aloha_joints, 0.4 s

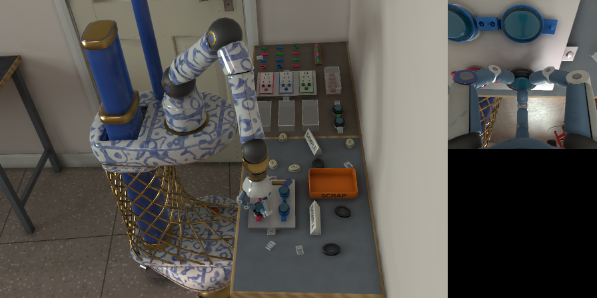R joints 33 39 -21 116 26 30 46, 324 -314 787, 0 0 -100, -48 -88 0, 26, tips 0 -22 130, 17 10 130, -18 10 130. Torso joints 500. Base. Camera 450 -1405 2035, -14 73 -67, 99 10 -11
[0.573, 0.677, -0.362, 2.022, 0.462, 0.526, 0.807, 0.18, 0.000, -0.022, 0.130, 0.017, 0.010, 0.130, -0.018, 0.010, 0.130, 0.500, 0.000, 0.000, 0.000]

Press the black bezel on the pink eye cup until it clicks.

[0.567, 0.683, -0.365, 2.020, 0.461, 0.525, 0.812, 0.37, 0.000, -0.032, 0.137, 0.032, 0.018, 0.137, -0.031, 0.018, 0.136, 0.499, 0.000, 0.000, 0.000]
